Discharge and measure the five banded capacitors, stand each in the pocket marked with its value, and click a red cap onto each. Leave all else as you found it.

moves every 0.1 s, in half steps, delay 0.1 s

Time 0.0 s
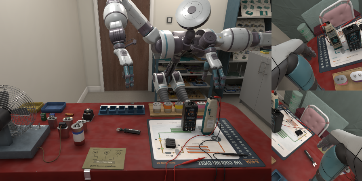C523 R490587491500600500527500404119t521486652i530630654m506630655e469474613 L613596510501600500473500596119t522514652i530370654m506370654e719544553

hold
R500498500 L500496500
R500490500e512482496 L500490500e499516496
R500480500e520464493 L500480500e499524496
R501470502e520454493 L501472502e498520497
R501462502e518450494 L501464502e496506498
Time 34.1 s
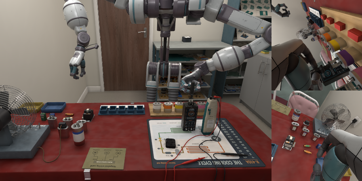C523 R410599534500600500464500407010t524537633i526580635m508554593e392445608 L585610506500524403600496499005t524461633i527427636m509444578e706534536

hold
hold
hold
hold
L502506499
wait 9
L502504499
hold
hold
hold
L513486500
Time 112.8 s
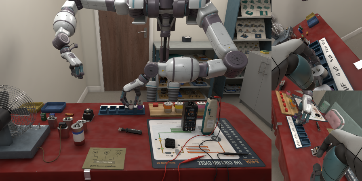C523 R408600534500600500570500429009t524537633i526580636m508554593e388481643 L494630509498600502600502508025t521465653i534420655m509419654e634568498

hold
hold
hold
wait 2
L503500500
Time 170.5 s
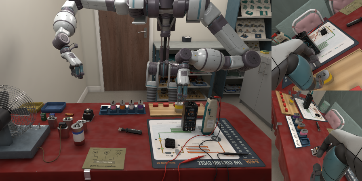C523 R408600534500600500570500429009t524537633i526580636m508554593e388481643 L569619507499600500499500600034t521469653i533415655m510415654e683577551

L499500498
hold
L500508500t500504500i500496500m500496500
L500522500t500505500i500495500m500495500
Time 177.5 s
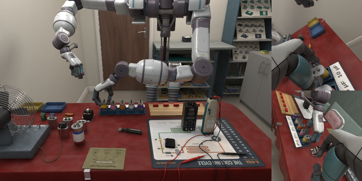C523 R408600534500600500570500429009t524537633i526580636m508554593e388481643 L453629508498600501600502508025t521466653i534421655m509420654e593580506

L500512500
L502512499
L500500500
hold
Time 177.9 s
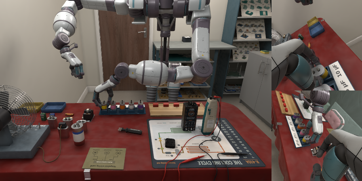C523 R408600534500600500570500429009t524537633i526580636m508554593e388481643 L452631508497600501600502508024t521466653i534420655m508421654e593581507

L500500500
hold
hold
hold
L503498500t505471491i497518494m500513495
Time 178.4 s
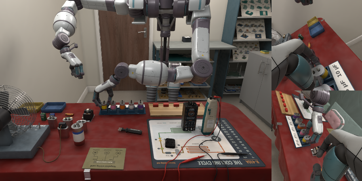C523 R408600534500600500570500429009t524537633i526580636m508554593e388481643 L452631508498600501600502508025t521466653i534420655m508421654e593581507

Lt502488497i499508498m500505498
Lt500501500i501500500m499500500
L502494499i500499500m500499500
L502474499
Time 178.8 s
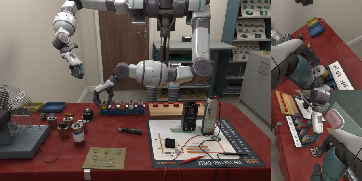C523 R408600534500600500570500429009t524537633i526580636m508554593e388481643 L452631508498600501600502508028t521468653i534419655m508419655e593581507

L504454499500498500500t500500499i499499500m500499500
L521438504500488500500t500502500i500498500m500498500
L547442510499474498500t500504500i500496500m500496500
L580462517499458498500t500502500
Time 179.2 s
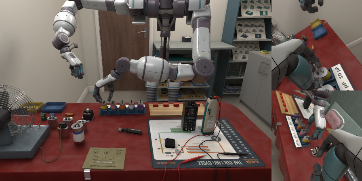C523 R408600534500600500570500429009t524537633i526580636m508554593e388481643 L455621508497600501599502513031t521469653i534417655m508417655e595580505

L604486522500446497500i500498499
L616502525500440497500e588552564
L618502524500438497500e583548568
L616504525500438497500t500499500e577544572
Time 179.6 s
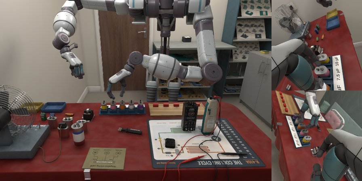C523 R408600534500600500570500429009t524537633i526580636m508554593e388481643 L476618512497600501587502548035t521470653i534415654m509415655e610588514

L616506525499438496500
L615504524499438496500
L617502523499438496500e559532578
L618504524499438496500e555526576
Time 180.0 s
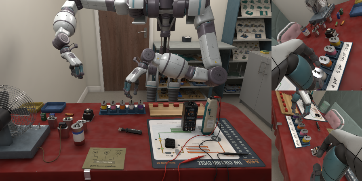C523 R408600534500600500570500429009t524537633i526580636m508554593e388481643 L499618517497600501559501581034t521469653i534414654m509415655e626597530

L618504524498438494500e551522574
L616506525500440493500e546520578
L610510523501442494500e544516575
L592532519501452494500e543510568
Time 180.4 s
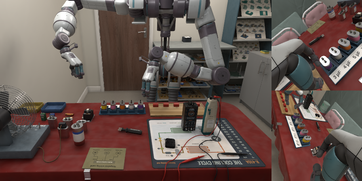C523 R408600534500600500570500429009t524537633i526580636m508554593e388481643 L523619522498600500521500598034t521469653i534414654m509415655e638601546

L566552515499464496500e536506555
L536558508499480496500e525502536
L514550505e514500519
L502528499
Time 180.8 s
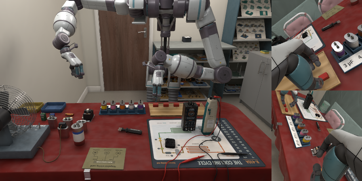C523 R408600534500600500570500429009t524537633i526580636m508554593e388481643 L535628524499600500499500600034t521469653i534414654m509415655e646602557

hold
L500502500
hold
hold
hold
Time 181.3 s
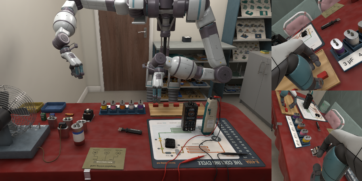C523 R408600534500600500570500429009t524537633i526580636m508554593e388481643 L535630524500600500499500600034t521469653i534414654m509415655e647602558

L502520499500498500500t500499500i500501500m501502500
L504540499m500501500
L506550501500498500500t501491498i500504499m500505498
L503540500t500499500i500502500m500501500
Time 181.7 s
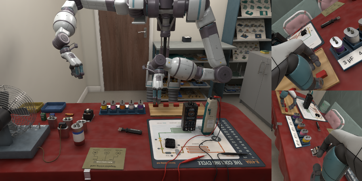C523 R408600534500600500570500429009t524537633i526580636m508554593e388481643 L535634524500600500498500600032t521469653i534415654m509416655e648602559

L500524500t500496500i500502500m500503500
Lt500504501i500499501m500498501e502498496
L500502500t500502501
hold
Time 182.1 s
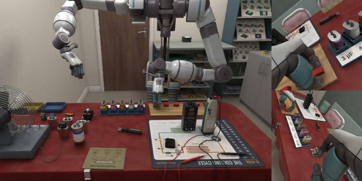C523 R408600534500600500570500429009t524537633i526580636m508554593e388481643 L535640524500600500498500600026t522465653i534417654m509418654e649602561

hold
Lt500497500i500503500m500504500
L500502500t500495500i500505500m500505500
Li500506500m500505500
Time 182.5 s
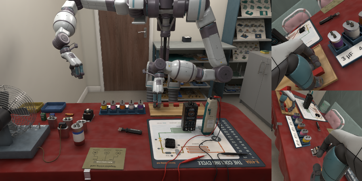C523 R408600534500600500570500429009t524537633i526580636m508554593e388481643 L535640524500600500498500600027t522465653i534418655m509418655e649602560

Lt500495500i500506500m500505500
Lt500495500i500506500m500505500
Li500506500m500505500
Lt499500500m500505500
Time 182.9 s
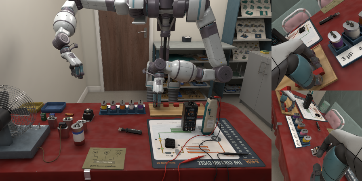C523 R408600534500600500570500429009t524537633i526580636m508554593e388481643 L535640524500600500498500600016t522461654i534425655m509425655e649602560

Lt501487496i499506497m500505497
Lt502474491i498511495m499510494
Lt504464485i497516493m499514492
L500488500t504466486i497516494
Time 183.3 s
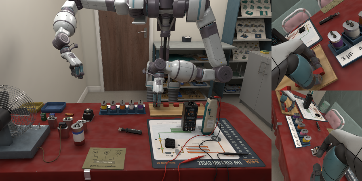C523 R408600534500600500570500429009t524537633i526580636m508554593e388481643 L535640524500600500498500600012t521459653i534427654m509426654e649602560

L500466500m499515493
L498436497500502500500e487500482
L495410496500506500500e480498467
L486406491500520500500e486492451
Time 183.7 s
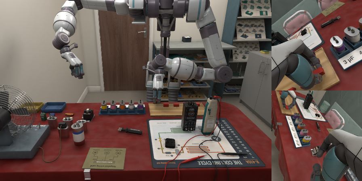C523 R408600534500600500570500429009t524537633i526580636m508554593e388481643 L535631524500600500499500600011t521458653i533426654m509426654e648602559

L475424486500542500500e499480436
L469452478499556498500e516468425
L466478478502562499500e526460425
L465494476503564500500e532454429
